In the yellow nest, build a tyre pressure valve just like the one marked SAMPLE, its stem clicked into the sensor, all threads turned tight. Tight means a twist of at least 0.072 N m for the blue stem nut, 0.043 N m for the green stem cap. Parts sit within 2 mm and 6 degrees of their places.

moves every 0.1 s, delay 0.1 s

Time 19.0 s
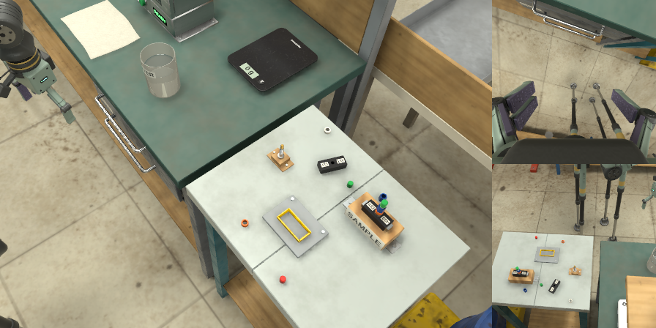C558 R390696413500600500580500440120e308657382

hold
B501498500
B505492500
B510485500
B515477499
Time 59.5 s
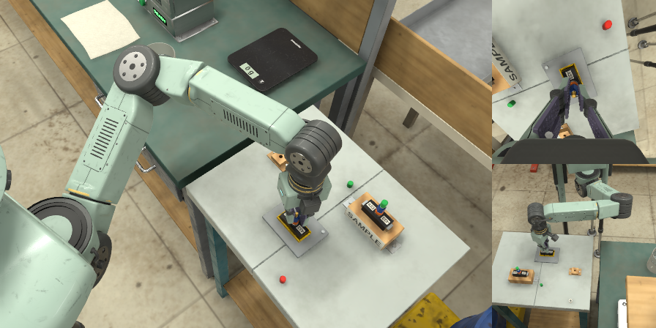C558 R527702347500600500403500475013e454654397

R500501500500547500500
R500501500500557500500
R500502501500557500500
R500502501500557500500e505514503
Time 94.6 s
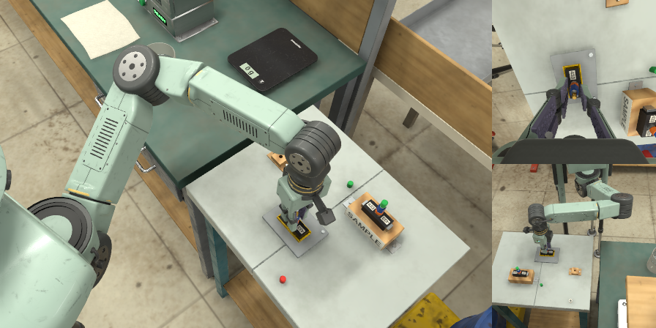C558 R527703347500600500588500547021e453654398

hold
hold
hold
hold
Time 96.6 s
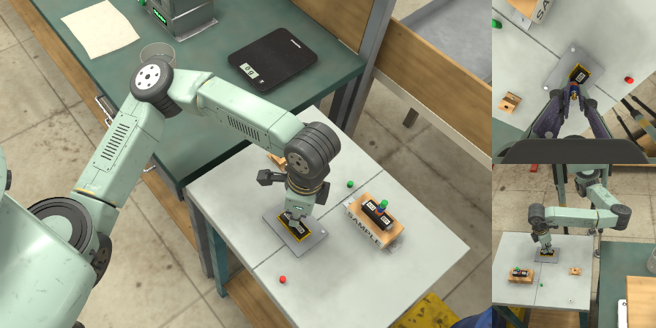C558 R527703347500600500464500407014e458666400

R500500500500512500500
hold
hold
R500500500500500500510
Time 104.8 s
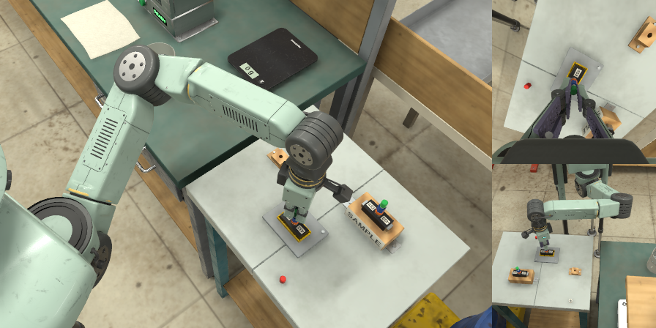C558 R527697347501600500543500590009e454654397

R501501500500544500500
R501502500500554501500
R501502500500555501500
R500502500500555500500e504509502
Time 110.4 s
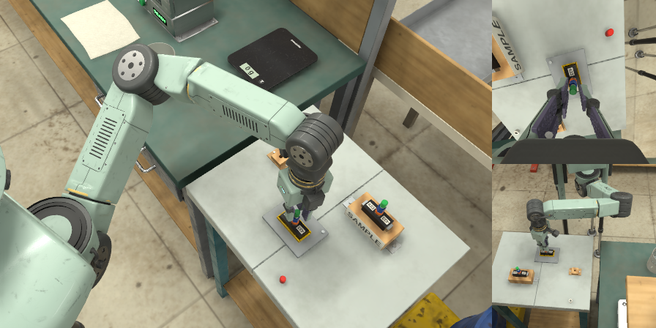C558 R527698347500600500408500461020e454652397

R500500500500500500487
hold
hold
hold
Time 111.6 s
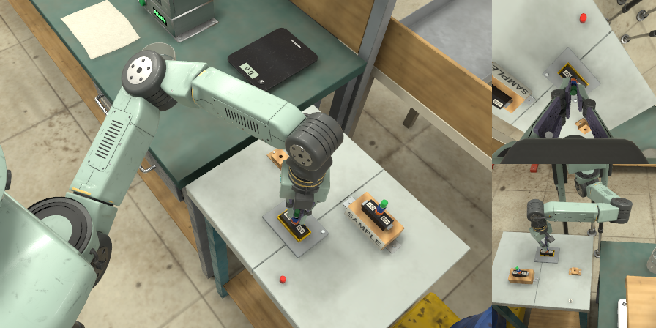C558 R527698347500600500402500520010e456659399

R500500500500557500500
R500500500500555500500e500498499
R500500500500556500500
R500500500500554500500e500500500
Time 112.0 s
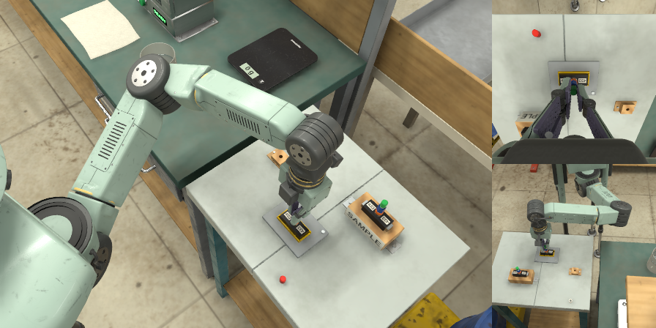C558 R527698347500600500448500586010e458662399

R501500500500555500500e500500500
R500500500500555500500e499497499
R500500500500555500500e500501500
R500500500500555500500e500499500
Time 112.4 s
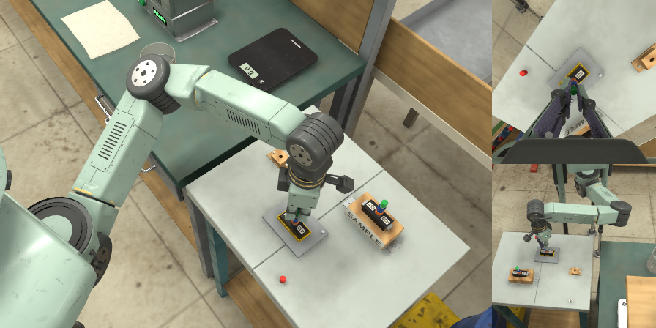C558 R527698347500600500525500597010e458662399

R501500500500556500500e501501500
R500500500500555500500e500499500
R500500500500555500500e501501500
R500500499500556500500e500498499
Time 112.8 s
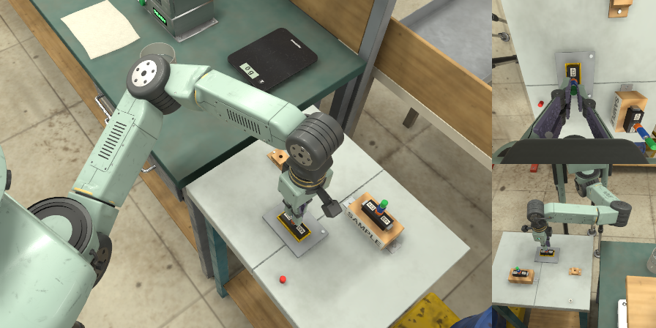C558 R527698347500600500587500548010e458662399

R500500499500556500500e501500499
R500500499500555501500e500498499
R500500500500556501500e501501500
R499500500500556500500e500499500
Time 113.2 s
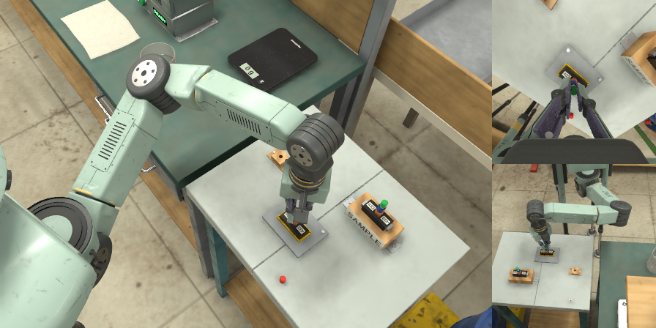C558 R527698347500600500595500469010e458661399

R499500500500555500500e500500500
R499500499500556500500e502503500
R500500499500556501500e501501500
R500500500500555501500e502502500
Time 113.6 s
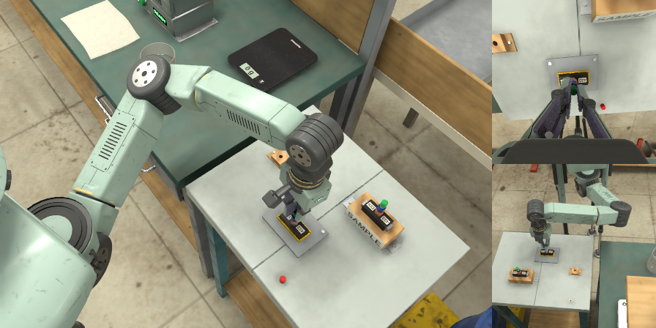C558 R527698347500600500535500406010e458662399

R499500500500555500500e500500500
R499500500500554500500e501504501
R500500500500552500500
R500500500500533500500
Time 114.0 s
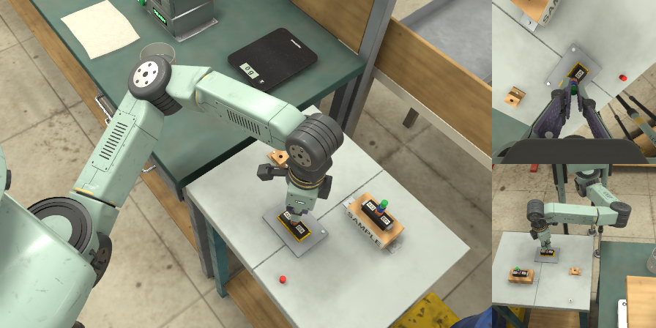C558 R527698347500600500465500406010e458663399

R500500500
hold
hold
R500500500500500500510
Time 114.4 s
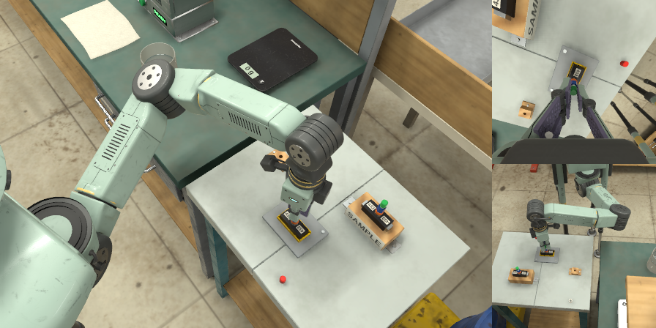C558 R527698347500600500448500415010e460666400

R500500500500500500509
hold
hold
R500500500500488500500
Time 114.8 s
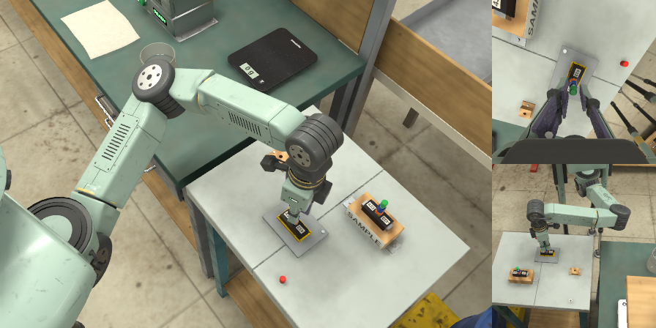C558 R527698347500600500448500415020e460666400

R500500500500467500500
R500500500500450500500
R500500500500445500500
R501500500500444500500e490477495
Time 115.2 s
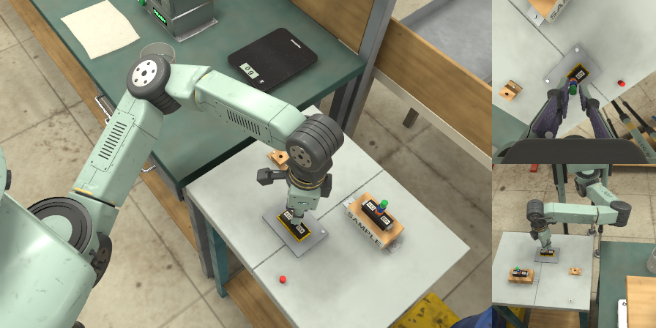C558 R527698346500600500497500400019e458662399

R501499500499445500500
R500499500499445500500e494489497
R500500501500445500500e496494498
R501500501500445500500e499500500
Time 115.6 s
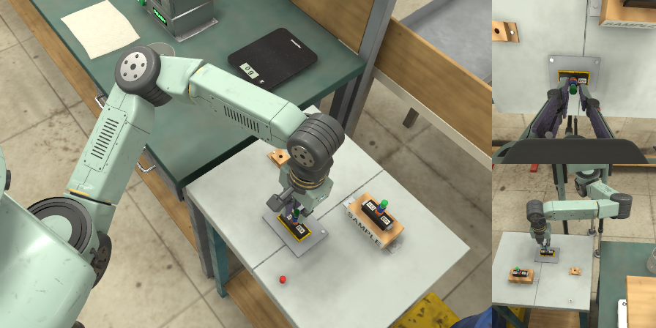C558 R527698347500600500577500437019e454653397

R500500500500445500500e499499500
R500500500500444500500e501503501
R500500500500444500500e498498500
R500500500500444499500e500500500
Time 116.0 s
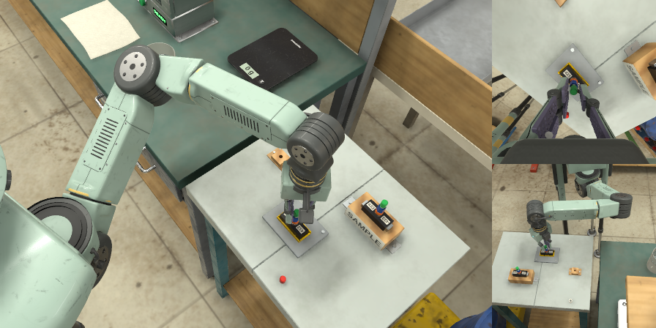C558 R527698347500600500600500503019e454654397

R500500500501445500500e500501501
R500500500500444500500e501501500
R500500501500445500500e501503501
R499500501500445500500e499499500
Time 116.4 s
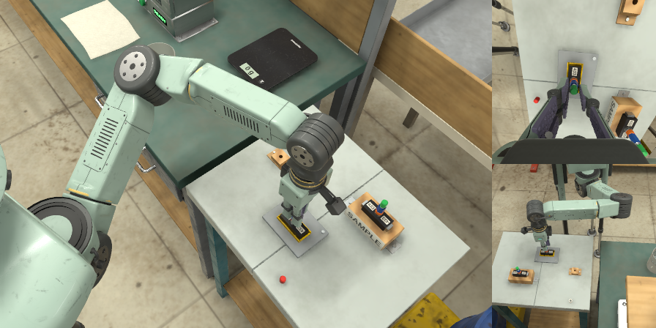C558 R527698347500600500567500574019e454653397

R500500500500445500500e500500500
R500500500500444500500e499499500
R500500499500445500500e501503501
R499500500500445500500e499497499
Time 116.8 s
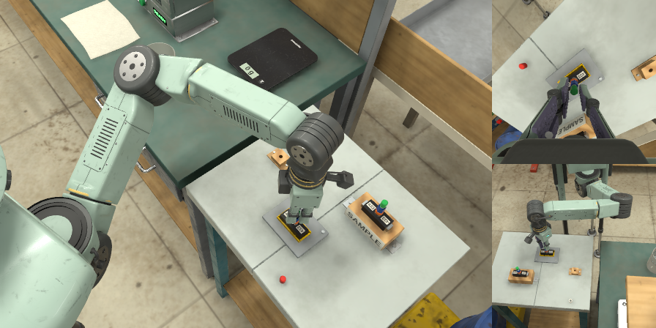C558 R527698347500600500492500600019e454654397

R499500500500445500500e500500500
R499500500500445500500e500500500
R500500499500444500500e501501500
R500500500500444500500e500499499
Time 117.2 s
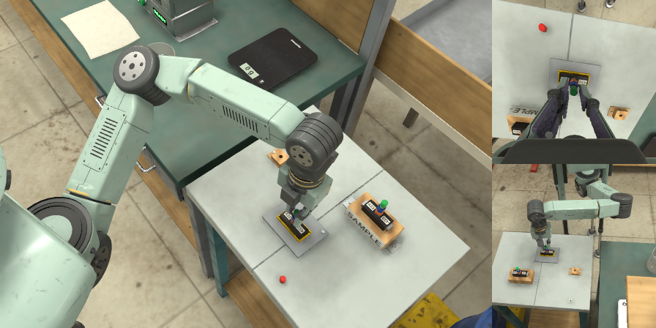C558 R527698347500600500422500562019e454654397

R500500499500446500500e500499499
R500500500500444500500e500498499
R500500499500444500500e500497499
R500500500500456500500
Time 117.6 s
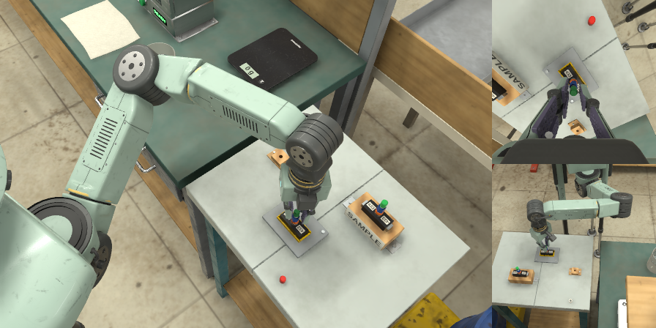C558 R527698347500600500401500487019e454653397

R500500500500479500500
R500500500500494500500
hold
R500500500500500500488
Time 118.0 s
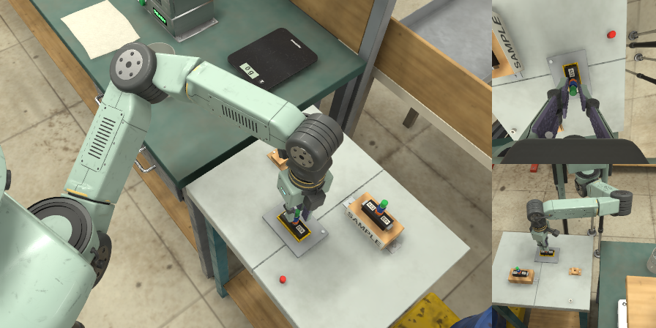C558 R527698346500600500409500458019e453651396

hold
hold
hold
hold
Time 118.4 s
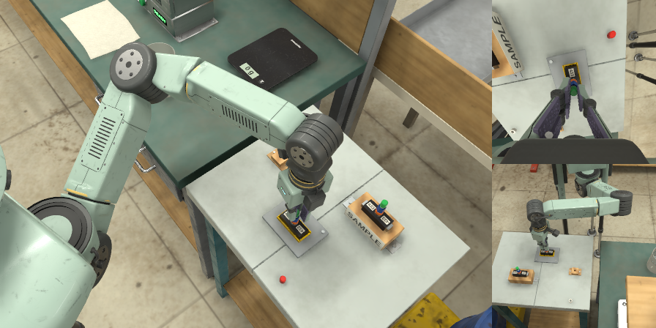C558 R527698346500600500409500458011e453651396

hold
R500500500500512500500e504509503
R500500500500534500500
R500500500500550500500
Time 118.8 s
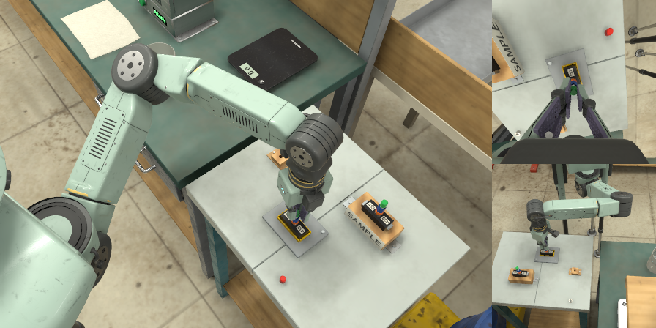C558 R527698347500600500405500470010e453652397

R500500500500555500500
R500500500500555500500
R500500501500556500500e505511502
R501500500500556500500e503506501
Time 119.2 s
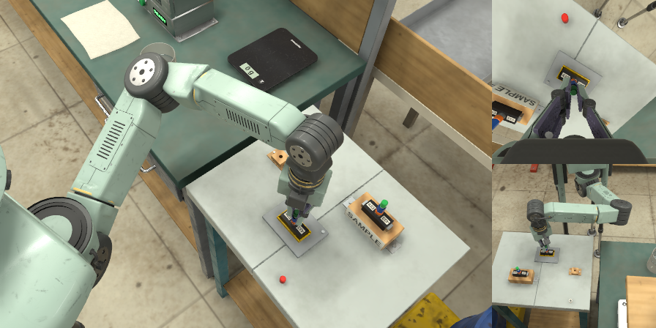C558 R527698347500600500412500548010e457660399

R501500500500555500500e500500500
R501500500500556500500e500502501
R500500500500556499500e498500501
R500500500499556500500e499501501
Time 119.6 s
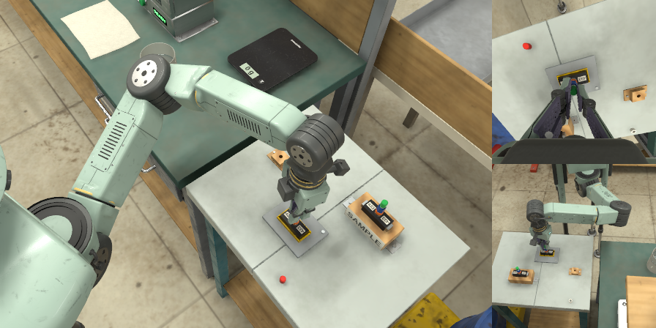C558 R527698347500600501474499596010e458662399

R500500500499556500500e498498500
R501501500500555500500e501502500
R500500499500556500500e500499500
R500500499500556500500e502502500
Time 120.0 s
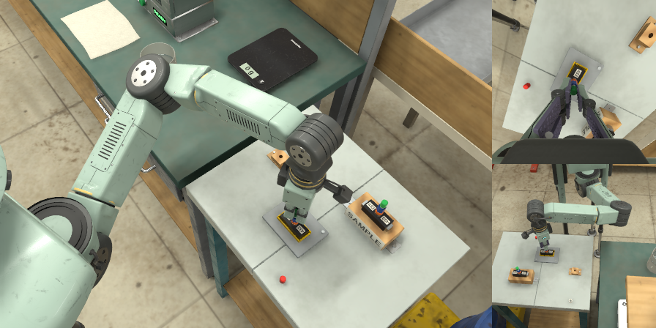C558 R527698347500600500552499585010e458662399

R500500499500556500500e501503501
R500500499500556500500e501502500
R500500499500556501500e500500500
R500500500499556501500e499499500
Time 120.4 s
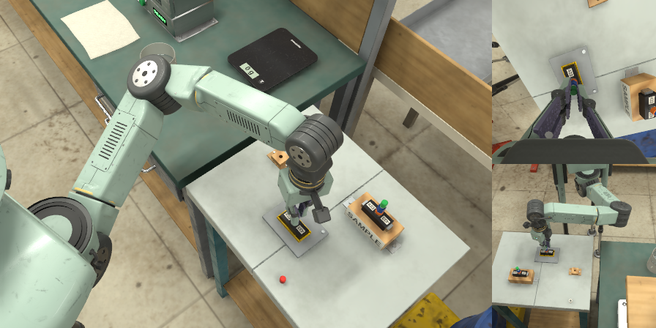C558 R527698347501600500598499520010e458662399

R500500500499555501500e500500500
R499500500500556500500e500500500
R499500499500556500500e500500500
R499500499500556500500e500500500
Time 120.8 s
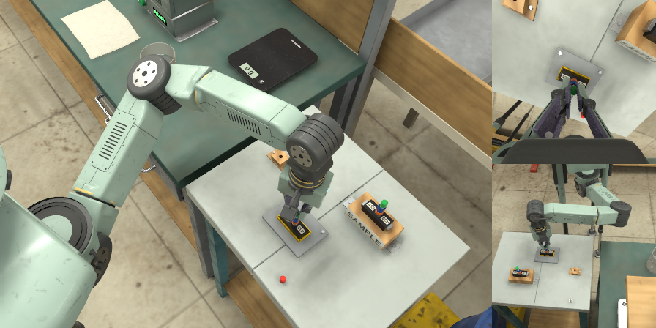C558 R527698346500600500576500435010e458662399

R500500500500556501500e501499499
R500501500500555501500e501499499
R499500500500555500500
R499500500500555500500e501503501
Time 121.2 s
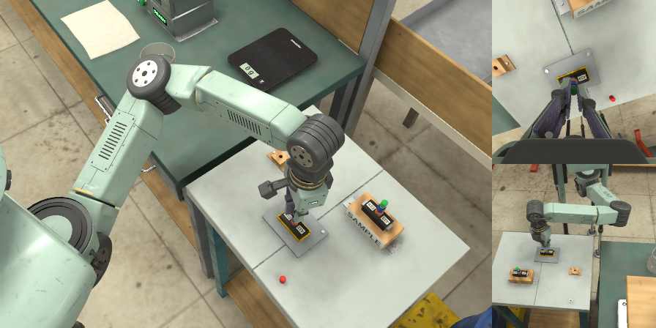C558 R527698346500600500516500401010e458662399

R500501500500557500500e501502500
R500501500500544500500
R500500500500522500500
hold
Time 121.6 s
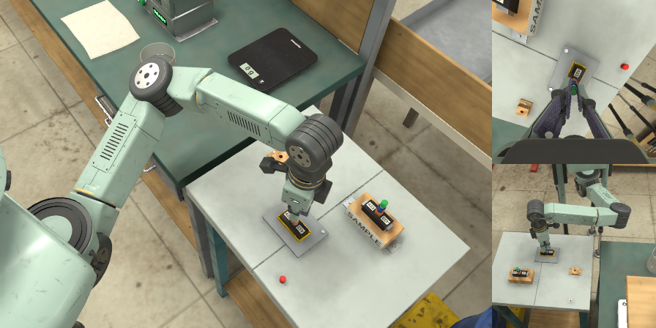C558 R527698347500600500449500414010e459664399

hold
R500500499500499500509
hold
hold
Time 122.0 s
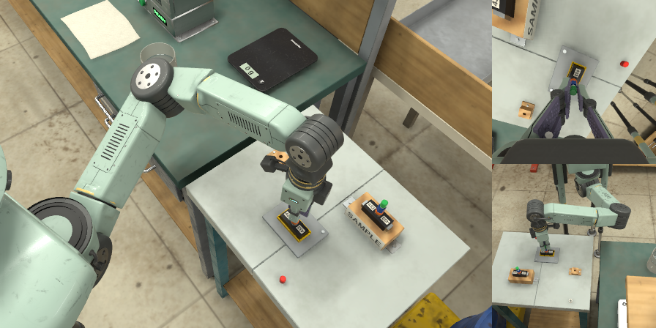C558 R527698346500600500448500415014e459665399

hold
R500500501500496500500
R500500500500477500500
R500500500500456500500
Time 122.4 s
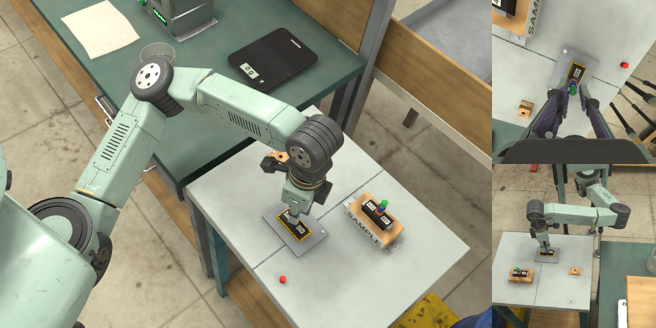C558 R527698346500600500454500411019e459664399

R500500500500446500500
R501500501500442500500
R501500500499443500500e489476494
R501500500500442500500e494488497
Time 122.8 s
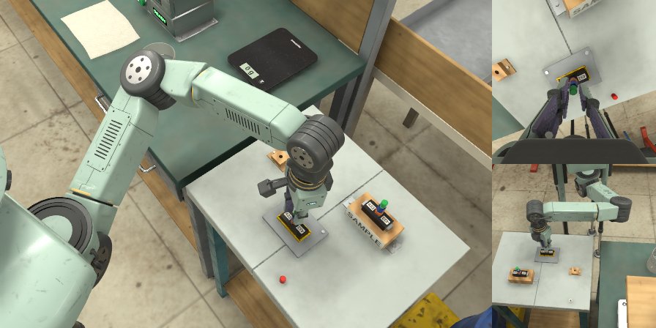C558 R527698346500600500539500408019e455654397

R500499500500443500500e498497500
R500500500500443499500e500502501
R500500501500442499500e497497500
R500500500500444500500e499499500
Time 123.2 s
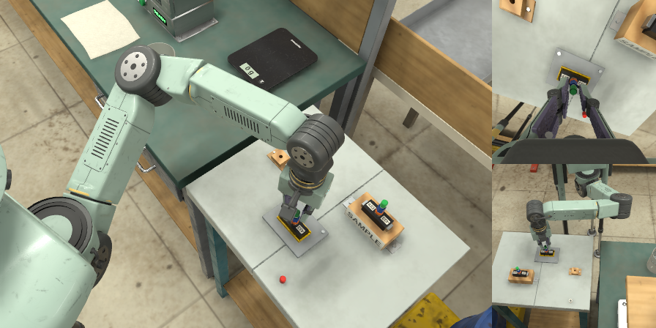C558 R527698346500600500591500458019e454654397

R500499500500442500500e501502501
R500500500500442500500e500501500
R500500501500442500500e500503501
R500500501500442500500e498497499
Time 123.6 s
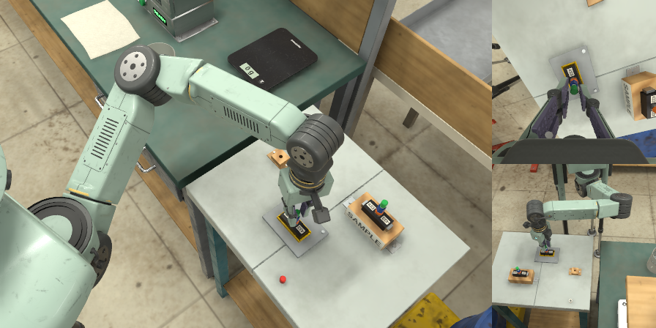C558 R527698347500600500587500549019e454654397

R500500500500444500500e499499500
R499500500500443500500e499499500
R500500500500443499500e500501501
R500500500500442500500e501502501
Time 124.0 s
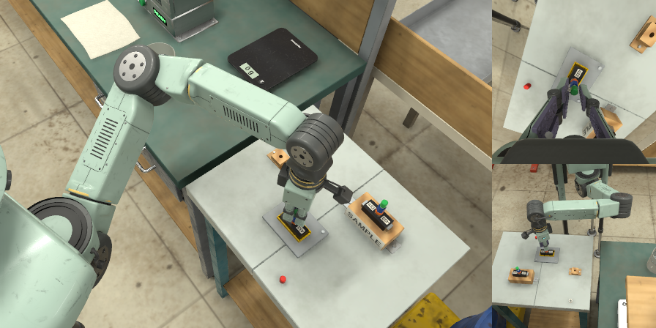C558 R527698347500600500522500597019e454653397

R499500500500443500500e500500500
R499500500500443500500e499498499
R500499500500442500500e499497499
R500499499500442500500e501501500
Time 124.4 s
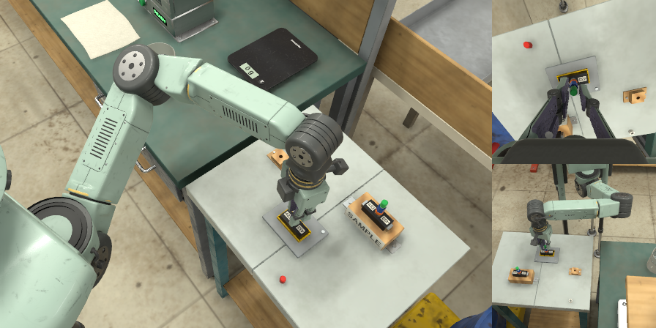C558 R527698347500600500452500588019e454653397

R500500499500443500500e501501500
R500500500500443500500e501502500
R500500500500443500500e501502501
R500500499500443500500e500499500
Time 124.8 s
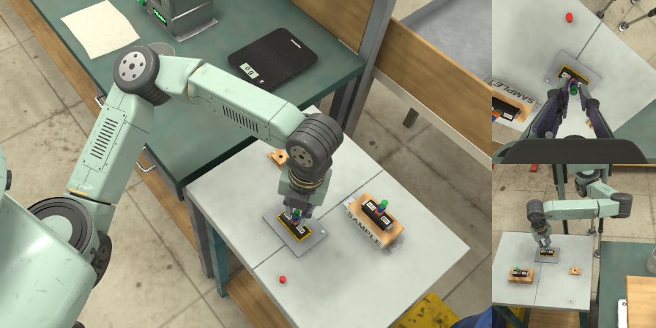C558 R527698347500600500403500523019e454653397

R500500499500443500500
R500500500500446500500e492482493
R499500500500467500500
R500500500500488500500
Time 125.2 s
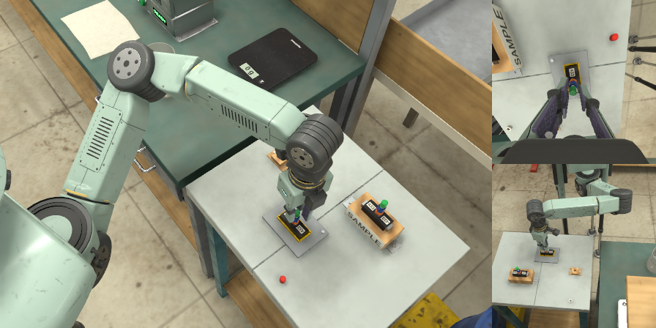C558 R527698346500600500415500447019e452649396

hold
R500500500500500500488
hold
hold
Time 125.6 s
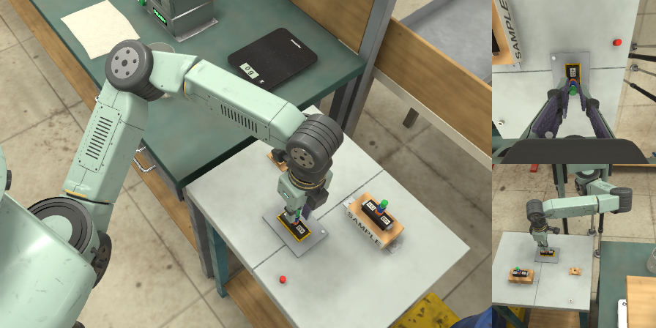C558 R527698346500600500417500444017e452648395

hold
hold
hold
R500500500500504500500
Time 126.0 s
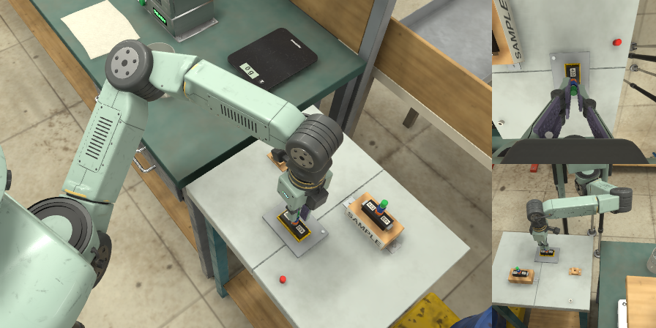C558 R527698346500600500417500444011e452648395

R500500500500523500500
R500500501500544500500
R500500501500555500500e512525508
R500500500500557500500
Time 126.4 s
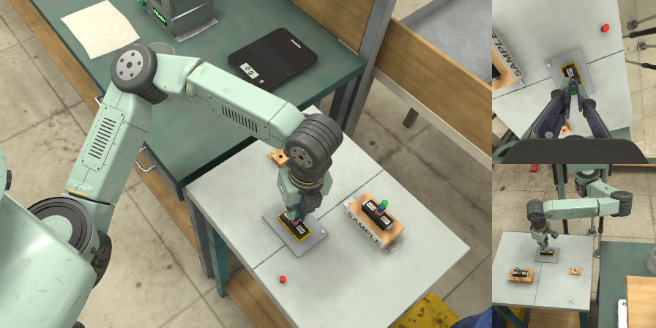C558 R527698347500600500401500483010e453652397

R500500500500557500500
R500500500500558500500
R500500500500557500500e505509501
R501500500500556500500
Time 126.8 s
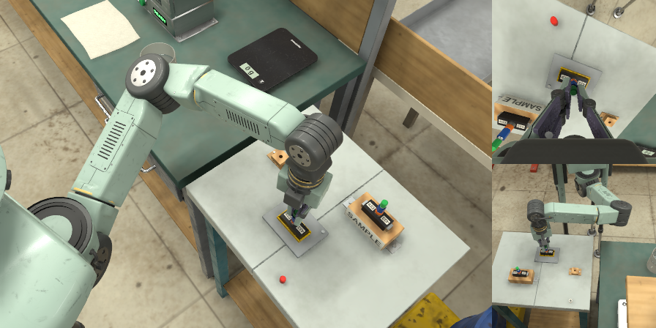C558 R527698347500600500421500562010e457661399

R501500500500557500500e500499500
R501500500500557500500e500499500
R500500500500557500500e497496500
R500500500500556500500
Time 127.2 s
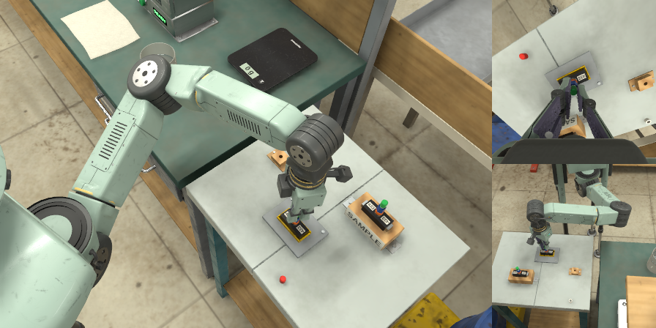C558 R527698347500600500493500600010e458662399

R500500500500557500500e499499500
R500500499500557500500e501501500
R500500499500557500500e499497499
R501500499500556501500e501501500
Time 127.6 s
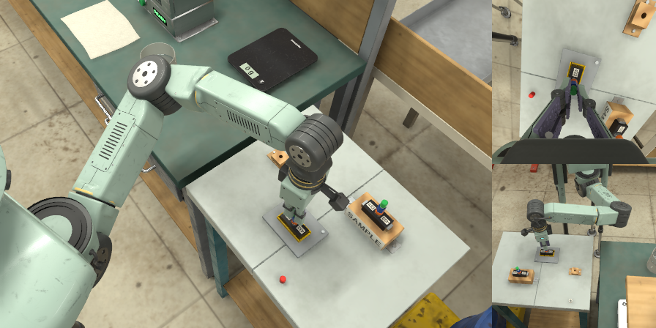C558 R527698347501600500569499572010e458662399

R500500500499558501500e500498499
R500500500499557500500e501502500
R500500499500558500500e499498500
R500500499500557500500e502502500
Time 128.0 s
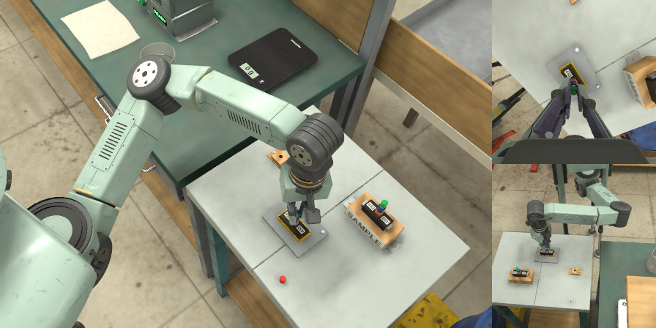C558 R527698347500600500600500496010e458662399

R500500499500556500500e500498499
R500500500500557500500e501502500
R499500500500558500500e500498499
R499500499500558501500e502502500
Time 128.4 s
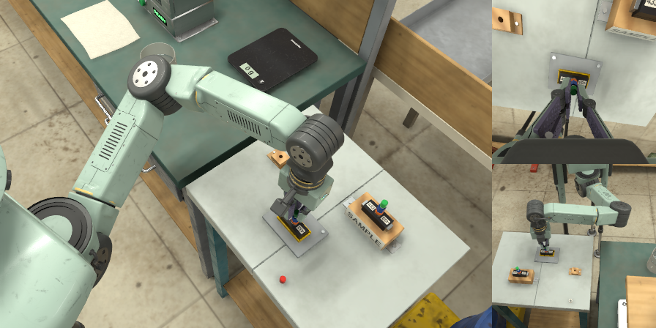C558 R527698346500600500565500424010e458662399

R499500500500558500500e500498499
R500500500500557500500e501502500
R500500500500558500500
R500500500500555500500e506511501
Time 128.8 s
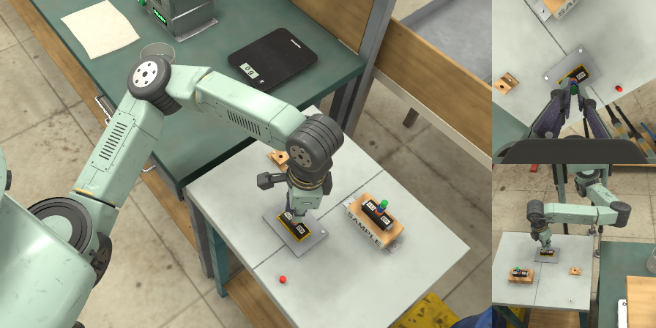C558 R527698346500600500488500401011e458662399

R500500500500535500500
hold
hold
hold
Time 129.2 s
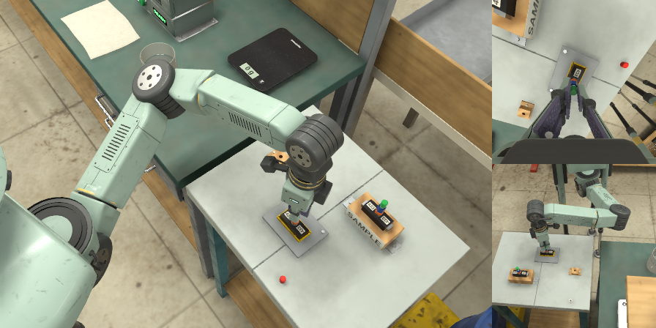C558 R527698346500600500449500414010e460666400

R500500500500500500510
R500500500500500500509
hold
hold
hold
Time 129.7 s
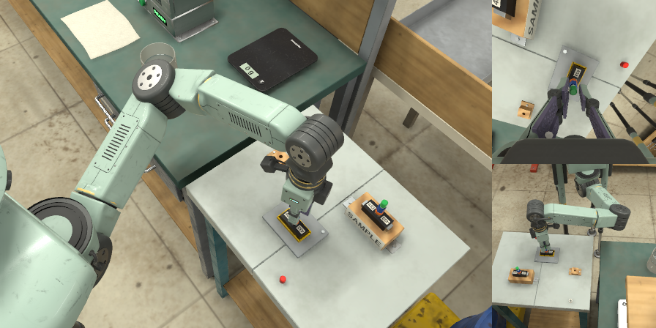C558 R527698346500600500449500414019e460666400

hold
R500491500500500500521
R500480500
R500466499
R499458499
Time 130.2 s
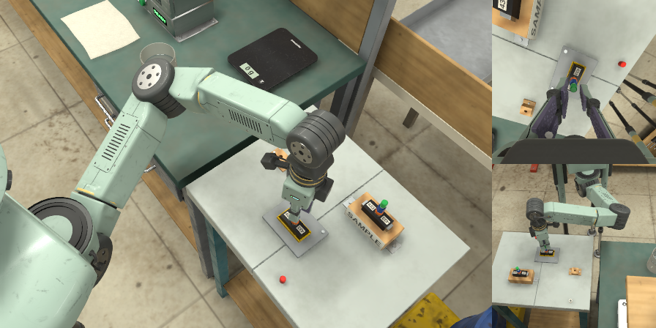C558 R527694347500600500449500414023e460664399

R500453500e502473487
R500457500
R500468500
R500481500
